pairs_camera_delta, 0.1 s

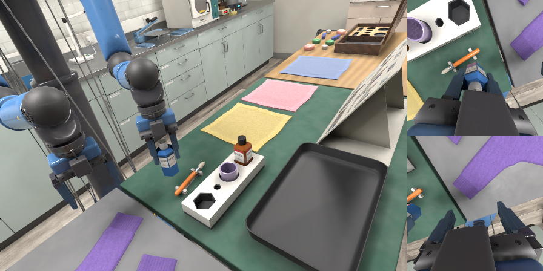R -256 128 575, 15 82 56, -79 44 -43, 94. L -100 55 660, 19 89 41, -95 27 -13, 47. Base. Camera 507, -15 -82 -56

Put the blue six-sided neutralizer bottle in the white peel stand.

R: position x=+0 y=+0 z=+0 | L: position x=+27 y=+4 z=-40 rotation rx=-0.6 ry=-1.0 rz=-1.0 grip=-10 | base forward=+0 left=+0 turn_left=+0.0
